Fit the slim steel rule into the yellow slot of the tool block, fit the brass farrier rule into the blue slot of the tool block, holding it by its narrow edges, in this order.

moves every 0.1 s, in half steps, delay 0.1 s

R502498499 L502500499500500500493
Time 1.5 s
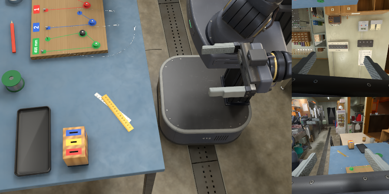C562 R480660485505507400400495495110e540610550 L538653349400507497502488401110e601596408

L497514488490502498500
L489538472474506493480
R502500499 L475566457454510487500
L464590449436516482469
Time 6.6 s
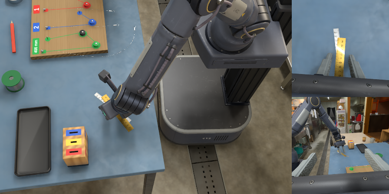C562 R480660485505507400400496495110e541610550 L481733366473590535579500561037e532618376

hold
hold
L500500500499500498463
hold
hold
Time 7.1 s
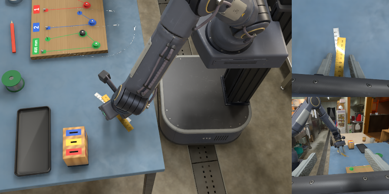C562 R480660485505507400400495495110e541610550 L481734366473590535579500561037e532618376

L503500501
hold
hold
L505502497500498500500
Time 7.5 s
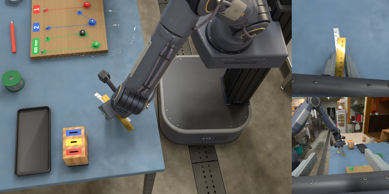C562 R480660485505507400400496495110e541610550 L481734366473590535579500561019e532618376

L514502491500490500500
L526502481500480500500
L537502471500470500500
L542502467500466500500e522490494
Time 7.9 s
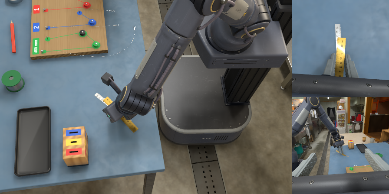C562 R480660485505507400400496495110e541610550 L484734363470590532573500568019e534617375

L543504464499466498500
L543504464498464496500
L543502466499464498500
L545502465499464498500
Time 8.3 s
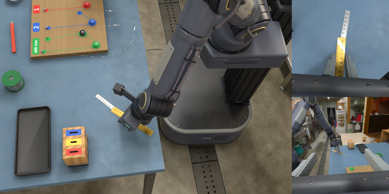C562 R480660485505507400400496495110e541610550 L493734356463590523553500585019e539614374

L543502466499466498500
L543502464500464500500
L543502464499464498500
L540502467499466498500
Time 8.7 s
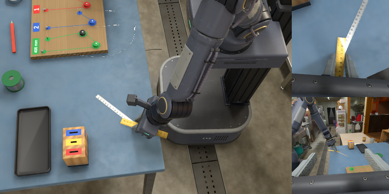C562 R480660485505507400400496495110e541610550 L501734349458590513530500595019e545612372

L535502472499472498500
L529502477500478500500
L523502482500484500500
L513502489500490500518
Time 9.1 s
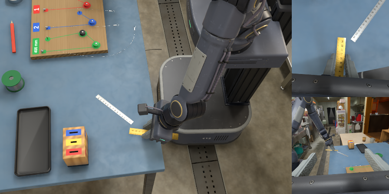C562 R480660485505507400400496495110e540610550 L508734343457590505511500599019e549611371

hold
hold
hold
hold
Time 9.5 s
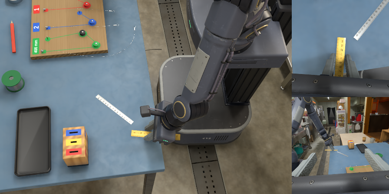C562 R480660485505507400400495495110e540610550 L509734343457590504508500600029e550611371

hold
hold
R502498499
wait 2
L496474500500504500500
L484448508499514498495
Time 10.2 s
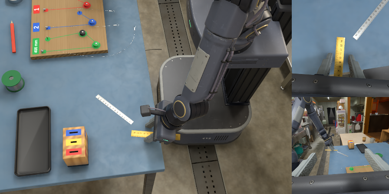C562 R480660485505507400400496495110e540610550 L509734343457590504508500600036e550611371

L450444540500540500500e499478538
L422466569500562500493
L411484578500570500500
L420490568501562502500
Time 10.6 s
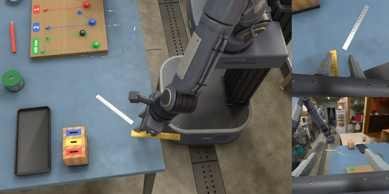C562 R480660485505507400400495495110e541610550 L500725350460591514533500594034e549607377

L438492555502546504500
L454494542503530505500
L474496524502514504500
L491496509
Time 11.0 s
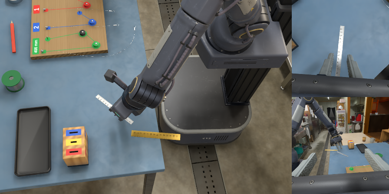C562 R479660485505507400400496495110e541610550 L486724362466590528563500577030e542610379

hold
hold
L500516500
L495532503500498500500
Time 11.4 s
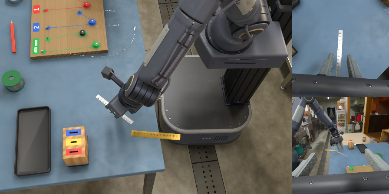C562 R480660485505507400400495495110e541610550 L485723363466590529565500576030e542610379

L492538506500496500500
L491532509
L495524507
L496516506
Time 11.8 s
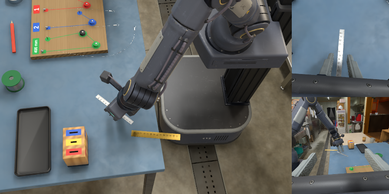C562 R479660485505507400400496495110e541610550 L483730364466590528564500577030e537614377

L499510503
L501506502
L500504500
L500504500
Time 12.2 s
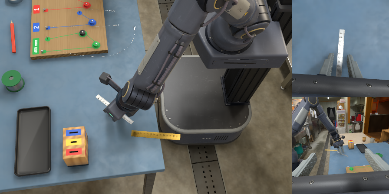C562 R480660485505507400400496495110e541610550 L482733364466590528564500577030e536615376

L503504501
L503504501
hold
hold
L503504501500500500470
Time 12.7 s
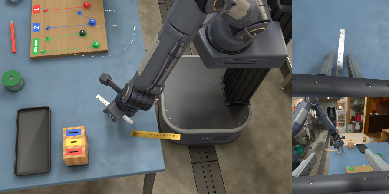C562 R480660485505507400400495495110e541610550 L482734364466590528563500577030e535616376

hold
hold
hold
hold
hold
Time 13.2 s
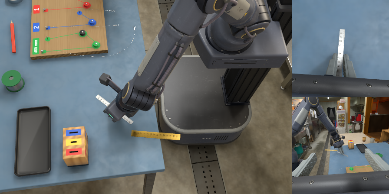C562 R480660485505507400400496495110e540610550 L482734364466590528563500577012e535616376

L509504500500496500500e495500504
L521504498500490500500
L539504497500482500500
L555504494500474500500
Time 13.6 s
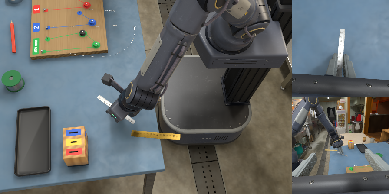C562 R479660485505507400400496495110e540610550 L484734364464589527560500580012e536615376

L565504493501468502500
L569504491501466502500
L569504491500464500500
L566504490500466500500
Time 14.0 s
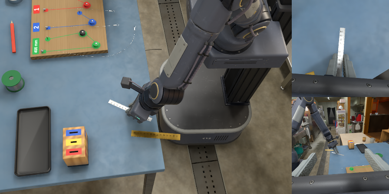C562 R480660485505507400400495495110e540610550 L497734362458589518540500592012e545611374

L565504491500468500500
L558504492500472500500
L545504496500478500500
L531504496500484500500
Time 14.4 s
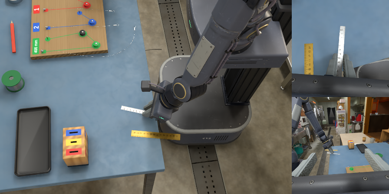C562 R480660485505507400400495495110e540610550 L509734361454588509520500598012e555608372

L519504498500490500518
hold
hold
L502504499
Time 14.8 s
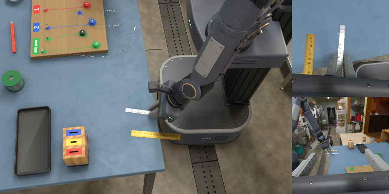C562 R480660485505507400400496495110e540610550 L512734360453588506513500599012e558607372

hold
hold
L510500506501502502500
L522496505502502504500
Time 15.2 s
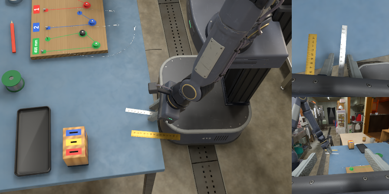C562 R480660485505507400400496495110e540610550 L512734359453588506513500599029e558607372

L537494498501500506500
L548494494502500508500
L547502495502500508500
L534510497502500508500
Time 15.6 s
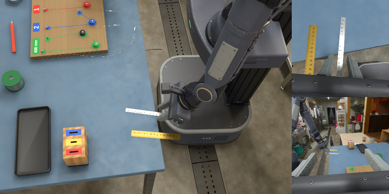C562 R480660485505507400400495495110e541610550 L520733359449586507514500599030e561607371

L521516497501500506500
L511516499
L504512500
hold
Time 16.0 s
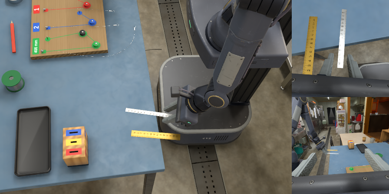C562 R480660485505507400400496495110e540610550 L523736359446584507514500599030e560609367

hold
hold
L500498500500500500470
hold
hold
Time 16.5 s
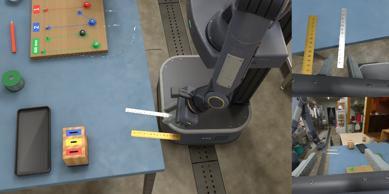C562 R480660485505507400400496495110e540610550 L523737358446584507514500599030e559610366

hold
hold
hold
hold
